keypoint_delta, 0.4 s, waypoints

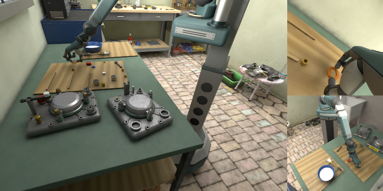R -408 419 890, -5 100 0, -100 -5 -1, 17, tips 17 24 107, 18 67 108, 6 45 64. Base. Camera 1251, 3 59 81, 100 -6 0

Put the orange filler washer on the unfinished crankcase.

R506426493486500501516502500t500507497i501491497m500500499 B500500500
